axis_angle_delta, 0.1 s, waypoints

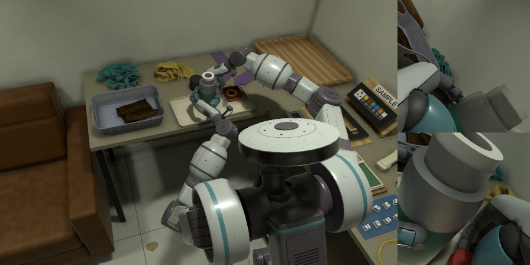R 923 -78 862, 0 0 -100, 58 81 0, 37, tips 22 28 153, 30 85 155, 6 85 155. L 845 -19 919, 92 -40 0, -40 -92 -2, 78, tips 26 -10 154, 31 -109 155, 6 -108 154. Base. Camera -271 370 1890, 65 -20 -73, -28 -96 2

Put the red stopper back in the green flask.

right position: 0.0 0.0 1.9; rotation: -0.15 -0.95 -0.27 0.4; gripper: 2.3; thumb: 0.0 1.2 -0.2; index: 0.0 -0.7 -0.2; middle: 0.0 -0.5 -0.1
left position: 0.1 -0.1 -0.7; rotation: -0.66 0.75 -0.10 1.5; gripper: 6.4; thumb: 0.0 -5.0 -1.1; index: -0.2 3.2 -0.4; middle: 0.0 1.8 -0.3
base: 0.0 0.0 0.0
